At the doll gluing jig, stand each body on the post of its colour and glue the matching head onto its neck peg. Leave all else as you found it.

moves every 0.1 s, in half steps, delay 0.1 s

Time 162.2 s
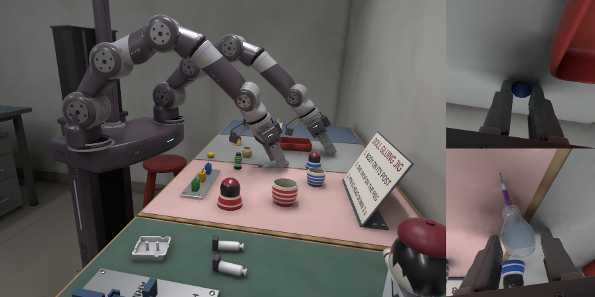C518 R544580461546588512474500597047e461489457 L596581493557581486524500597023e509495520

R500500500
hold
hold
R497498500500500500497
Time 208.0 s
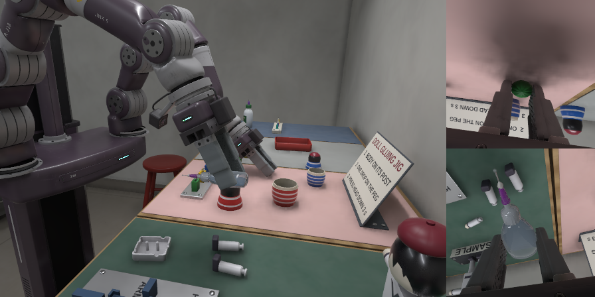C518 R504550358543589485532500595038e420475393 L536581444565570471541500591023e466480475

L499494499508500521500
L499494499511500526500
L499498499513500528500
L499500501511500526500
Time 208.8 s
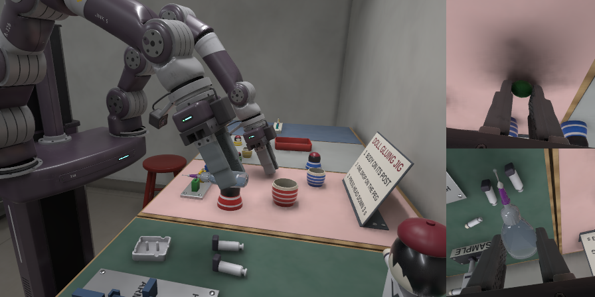C518 R504550358543589485532500595038e420475393 L536581444536592484541500591023e468480474

L497506500510500522500
L497504500507500517500
L497502500505500510500
L499504501502500504509
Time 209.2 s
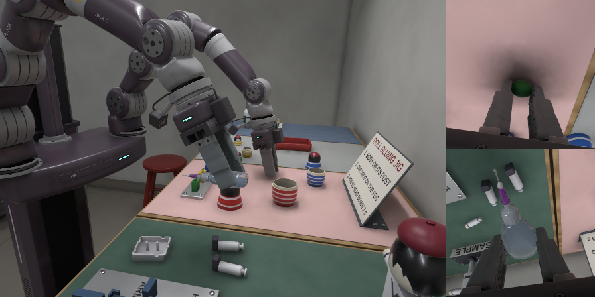C518 R504550358543589485532500595038e420475393 L536582444520598491541500591023e473484471

hold
hold
hold
L497498500499500499500
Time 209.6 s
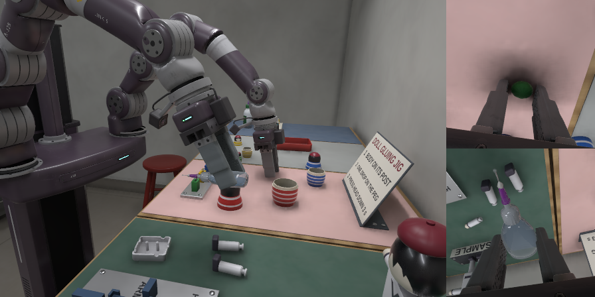C518 R504550358543589485532500595038e420475393 L536582444518598492541500591032e474485471

L497496500495500490500
L499494501492498482500
L499492501490498475500
L500494500488500471500
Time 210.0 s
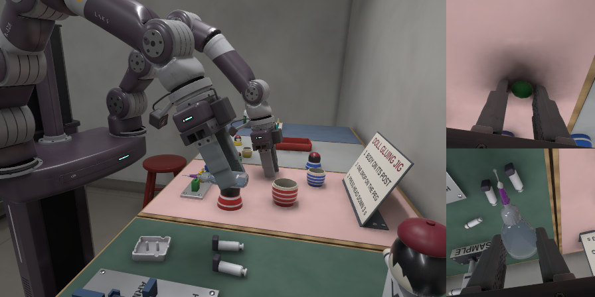C518 R504550358543589485532500595038e420475393 L536582444524596489540500592032e472483472

L500496500487500470500
L499496501487500472500
L497496500489500477500
L497496500492500479500
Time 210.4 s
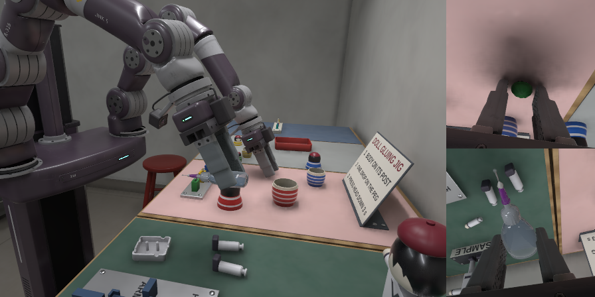C518 R504550358543589485532500595038e420475393 L536582444544587480540500592032e467479474

hold
hold
hold
L499498501500500500496
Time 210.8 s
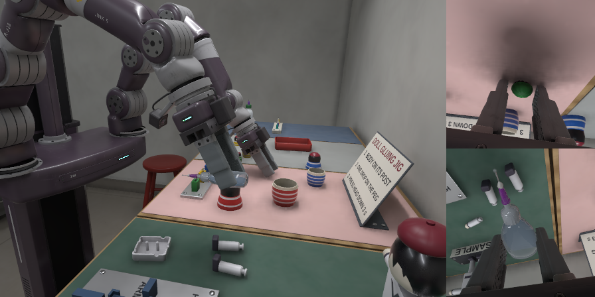C518 R504550358543589485532500595038e420475393 L536581444552582477540500592032e466479474

hold
L499498501500500500496
hold
L499498501500500500496
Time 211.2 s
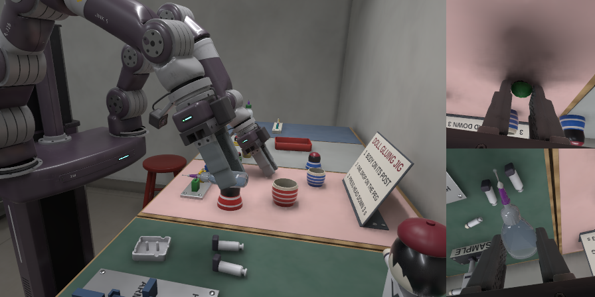C518 R504550358543589485532500595038e420475393 L536581444552582477540500592025e466479475

hold
hold
L499498499
L499498499500500500496
hold
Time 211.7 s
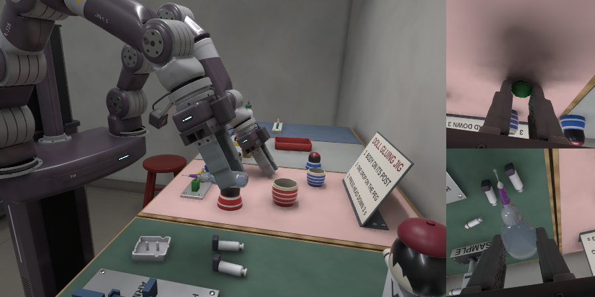C518 R504550358543589485532500595038e420475393 L536581444552582477540500592023e466479475

hold
R505494512500498500500 L497486500
R513492528500494500500 L498472496499502499500
R519494541500490500500 L500460482500504500500
R522498547500488500500 L502454464500510500500
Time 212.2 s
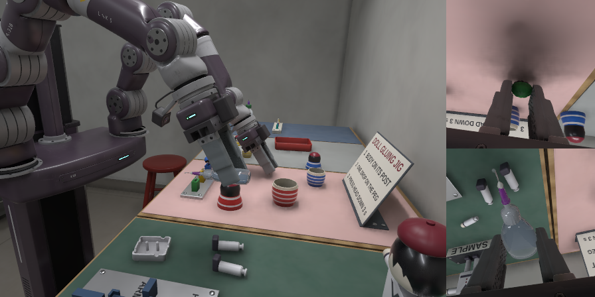C518 R506549361543589486530500595038e420475394 L536579443552582477541500591023e465478475

R521500540500490500500 L501452442500518500500
R514500526501494499500 L500450422500526500500
R506498514501496499500 L498450412499532499500
R499498504 L495452415499534499500
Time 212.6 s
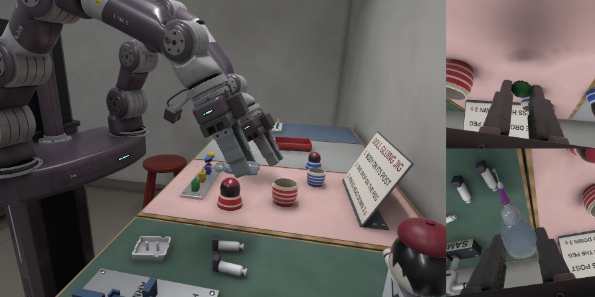C518 R511549369544589489524500597038e423476396 L537569432549582471552500586023e462476473

L493456424499536499500
L490462430500536500500
L489466437499536501500
L488468441497536500500
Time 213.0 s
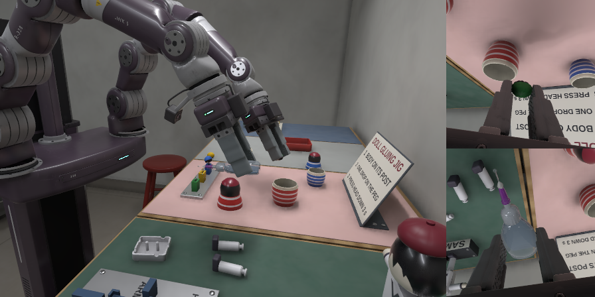C518 R511549369544589490523500597038e423476396 L536560415540582459572499569023e462477470

L487470445499536499500
L486472450500536500500
L486476458500532500500
L488480465499526499500
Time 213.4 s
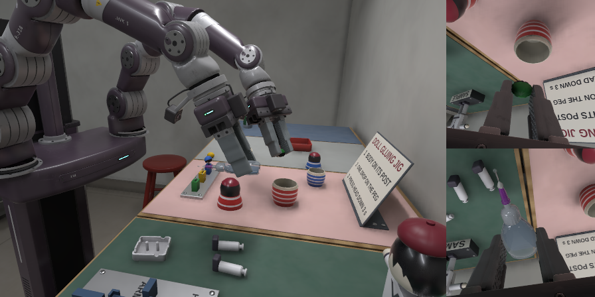C518 R511549369544589490523500597038e423476396 L534554402527582450588500547023e464479467

R499498501 L490486475499518499500
L492490485500512500500
L495492493500506500500
hold
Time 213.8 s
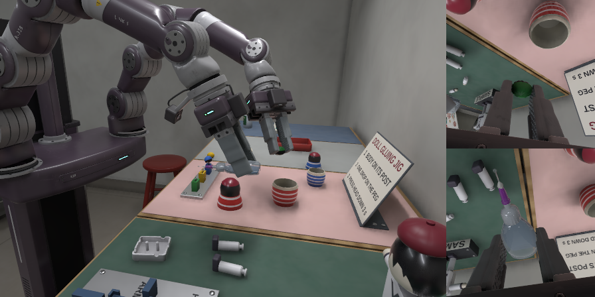C518 R511549369544589490523500597038e423476396 L532550396519582446594500533023e466481464

hold
hold
B494504500
B483510500
B471516500
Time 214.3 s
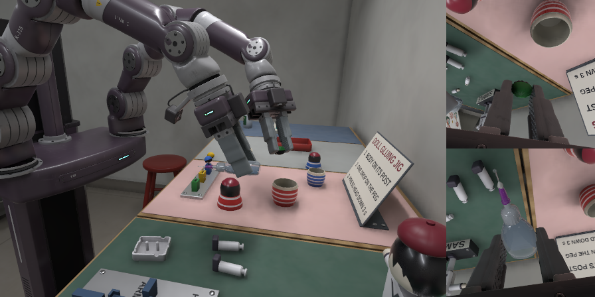C518 R511550370544589490523500597038e422476397 L532551396518582446595500532023e465482465

B461522501
B453527501
B449529500
L501500501 B448529500
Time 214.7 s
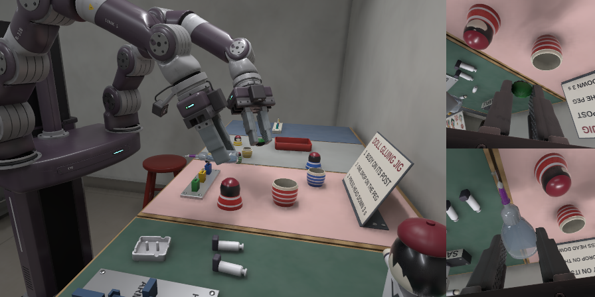C518 R500549386544589490523500597038e412476413 L521550413519582446595500533023e455481481

B450528501
B454526501
B461522500
B471517500
